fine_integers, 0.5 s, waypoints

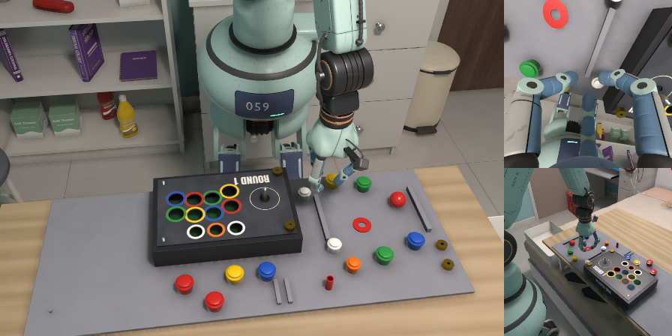R 373 100 873, 1 -1 -100, -12 -99 1, 31, tips 0 -24 146, 20 12 146, -20 12 146. Base. Camera 1059 -87 1583, -71 4 -70, 5 100 1
37254,9983,87348,31265,-1926,113,3123,0,-2361,14641,2037,1242,14612,-2002,1210,14616,0,0,0

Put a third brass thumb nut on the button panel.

42609,20237,86274,29792,9955,100,3109,0,-2299,14656,1973,1296,14621,-2015,1268,14631,0,0,0
